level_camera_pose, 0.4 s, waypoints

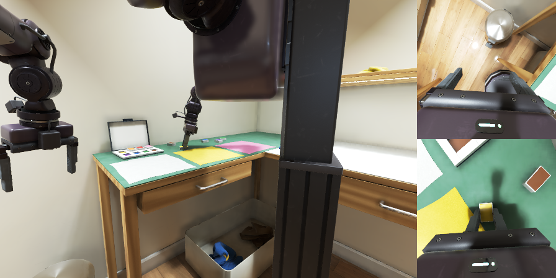R -128 211 1003, -25 97 -6, -22 0 98, 29. L -381 159 420, -16 98 8, 44 0 90, 110. Base. Camera 1031, 0 17 99, 100 0 0
R468553501475597494478500598029 L405540355484598508544500590110 B500500500

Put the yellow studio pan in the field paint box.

R468547500475597495478500598024
